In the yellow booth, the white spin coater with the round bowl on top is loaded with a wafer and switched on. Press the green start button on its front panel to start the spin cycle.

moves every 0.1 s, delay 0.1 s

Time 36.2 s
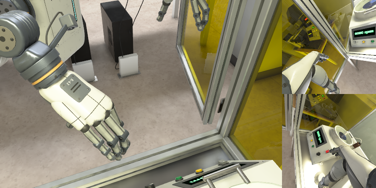C543 R477594326501600500591499458096t515488623i521606624m504606625r487607622l472604602e397582332 L525583414500600501409499541096t515512623i521394624m504394625r487393622l472396602e514553489

hold
Rt507504501i500503499m500501500
Rt537527501i501509496m500509499r500504499
Rt558557487i503525486m500522495r499513495l497504497
Rt551582467i505530479m500539482r497528485l494509493
Rt511588453i505530475m500536479r496531480l490516486
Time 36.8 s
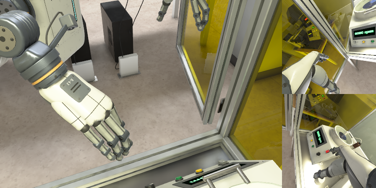C543 R476594326501600500591499458089t551511624i522615620m504616624r487612620l471605602e397582332 L525583414500600501409499541096t515512623i521394624m504394625r487393622l472396602e514553489

Rt486562463i503516485r496522484l491516485
Ri501505495r498509492l494508492
Rt488510495i501502498m501499501
Rt495498506i501492507m501475517r500487510l499499500
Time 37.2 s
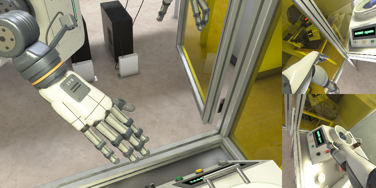C543 R477594326501600500591499458033t563598577i526641601m504652604r483642601l462619590e397582332 L525583414500600501409499541096t515512623i521394624m504394625r487393622l472396602e514553489

Rt491490513i502482514m501418517r503439520l502475513
Rt483483516i502473518m501394476r506402491l511434504
Rt477482511m501420445r507414450l516423471
Rt482490505i501488506m501468445r503457439l512449450
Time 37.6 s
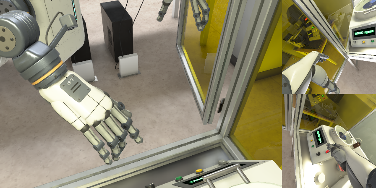C543 R476594326501600500591499458000t551591589i528623615m505572620r487581620l466588606e397582332 L525583414500600501409499541096t515512623i521394624m504394625r487393622l472396602e514553489

Rt490494503i500494503l507484461
Rt498497500m500500491l503500486
Rt500497501l501501495
R503507503
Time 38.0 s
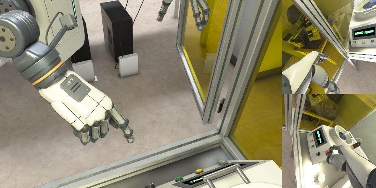C543 R476594326501600500591499458000t533580595i529610621m506540565r490538559l478536558e397582332 L525583414500600501409499541096t515512623i521394624m504394625r487393622l472396602e514553489

R507517509499501499500t500498500
R512530515498503497500t499499500l500500499
R516540520496505495500
R518546522495507493500
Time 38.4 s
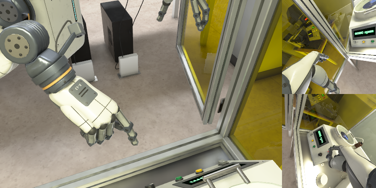C543 R480601329503600498590497456000t533578595i529609622m506540564r490538559l478537555e396584332 L525583414500600501409499541096t515512623i521394624m504394625r487393622l472396602e514553489

R519547523493509491500
R518546522492510490500
R518544520491511489500
R516541517491512488500
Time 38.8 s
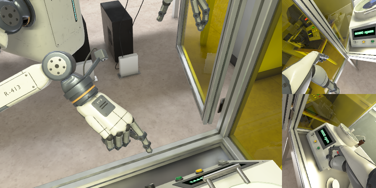C543 R488621339514598487582482446000t533578595i529609622m506540564r490538559l478537555e399598336 L525583414500600501409499541096t515512623i521394624m504394625r487393622l472396602e515553489

R515538514491512488500
R515536510490512488500
R514535507490512488500
R512529504491510489500
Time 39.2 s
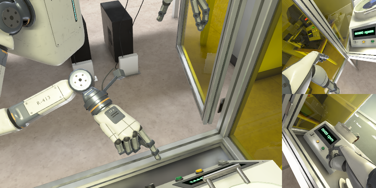C543 R495638344526592471567461436000t532578595i529609622m506540564r490538559l478537555e403617347 L525583414500600501409499541096t515512623i521394624m504394625r487393622l472396602e515553489

R508522502493507492500
R505513500496505495500
R502505499
hold
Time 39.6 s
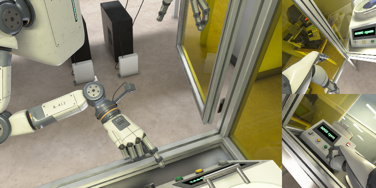C543 R499648345533585459553447434000t532578595i529609622m506540564r490538559l478537555e405625357 L525583414500600501409499541096t515512623i521394624m504394625r487393622l472396602e515553489

hold
R501499499
R510500498
R519500496
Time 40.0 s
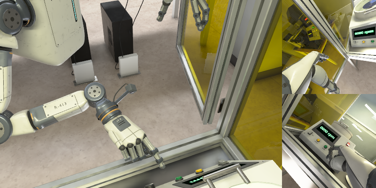C543 R500648345533585459553447434000t532578595i529609622m506540564r490538559l478537555e405626357 L525583414500600501409499541096t515512623i521394624m504394625r487393622l472396602e514553489

R520502494
R516503492
R509505491
R505506491
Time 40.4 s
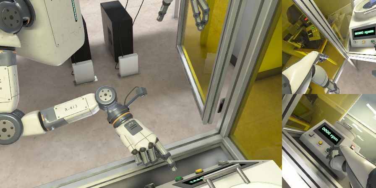C543 R508649342533585459553447434000t532578595i529609622m506540564r490538559l478537555e412627358 L525583414500600501409499541096t515512623i521394624m504394625r487393622l472396602e514553489

R503505492
R502504494
R501503496i500501499e501497496
hold
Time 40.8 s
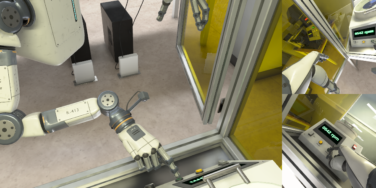C543 R509651340534585459553447434000t532578595i529609622m506540564r490538559l478537555e413626358 L525583414500600501409500541096t515512623i521394624m504394625r487393622l472396602e514553489

hold
hold
hold
hold
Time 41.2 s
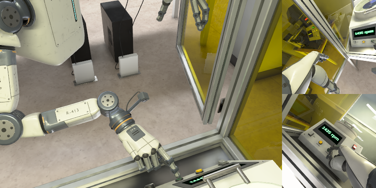C543 R509651339534584458553446434000t532578595i529608621m506540564r490538559l478537555e413626357 L525583414500600501409500541096t515512623i521394624m504394625r487393622l472396602e515553489

hold
R500501499i499502499
R497496507
R493488517i499502500
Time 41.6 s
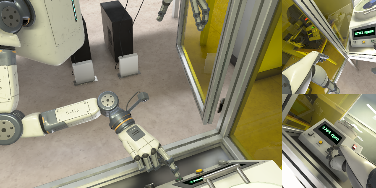C543 R509651340534584458553446434000t532578595i529609621m506540564r490538559l478537555e413626357 L525583414500600501409499541096t515512623i521394624m504394625r487393622l472396602e515553489

R487479528500500501500i499502500
R482473534i500500501
R478471534
R476470532
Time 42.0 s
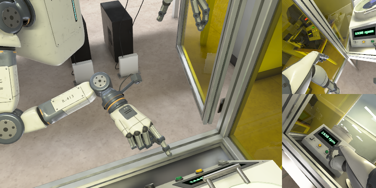C543 R502641352533585458553447434000t532578595i528611621m506540564r490538559l478537555e412627359 L525583414500600501409499541096t515512623i521394624m504394625r487393622l472396602e515553489

R478475524e500503505
R483483516e500501502
R491491508
R497497502
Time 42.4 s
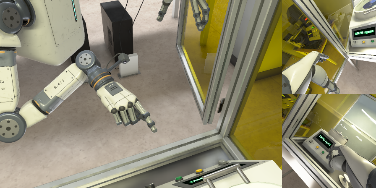C543 R494632361533585459553447434000t532578595i528610622m506540564r490538559l478537555e411629362 L525583414500600501409499541096t515512623i521394624m504394625r487393622l472396602e515553489

hold
hold
hold
hold
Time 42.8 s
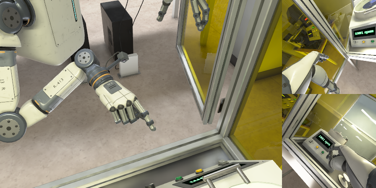C543 R494631361533585459553447434000t532578595i528610622m506540564r490538559l478537555e411629362 L525583414500600501409499541096t515512623i521394624m504394625r487393622l472396602e515553489

hold
hold
hold
hold
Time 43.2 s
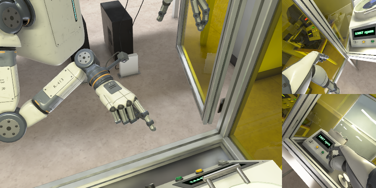C543 R494631361533585458553447434000t532578595i528610622m506540564r490538559l478537555e411629362 L525583414500600501409499541096t515512623i521394624m504394625r487393622l472396602e515553489

hold
hold
hold
hold
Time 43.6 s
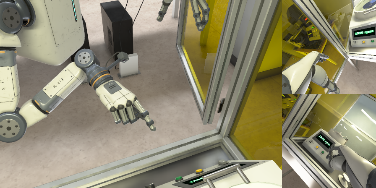C543 R494631361533585458553447434000t532578595i528610622m506540564r490538559l478537555e411629362 L525583414500600501409499541096t515512623i521394624m504394625r487393622l472396602e515553489

hold
hold
hold
hold
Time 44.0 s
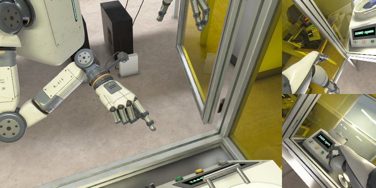C543 R494631361533585458553447434000t532578595i528610622m506540564r490538559l478537555e411629362 L525583414500600501409499541096t515512623i521394624m504394625r487393622l472396602e515553489

hold
hold
hold
hold
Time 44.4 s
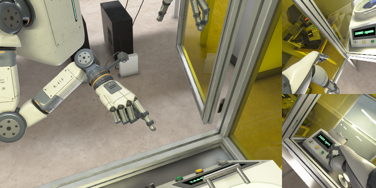C543 R494631361533585458553447434000t532578595i528610622m506540564r490538559l478537555e411629362 L525583414500600501409499541096t515512623i521394624m504394625r487393622l472396602e515553489

hold
hold
hold
hold
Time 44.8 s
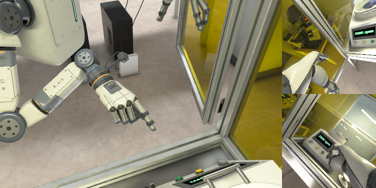C543 R494631361533585458553447434000t532578595i528610622m506540564r490538559l478537555e411629362 L525583414500600501409499541096t515512623i521394624m504394625r487393622l472396602e515553489

hold
hold
hold
hold
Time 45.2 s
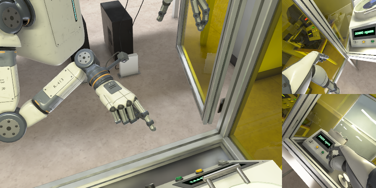C543 R494631361533585458553447434000t532578595i528610622m506540564r490538559l478537555e411629362 L525583414500600501409499541096t515512623i521394624m504394625r487393622l472396602e515553489

hold
hold
hold
hold
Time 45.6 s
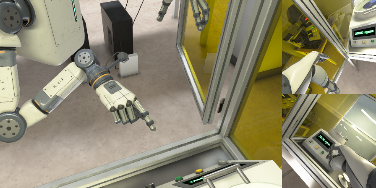C543 R494631361533585458553447434000t532578595i528610622m506540564r490538559l478537555e411629362 L525583414500600501409499541096t515512623i521394624m504394625r487393622l472396602e515553489

done
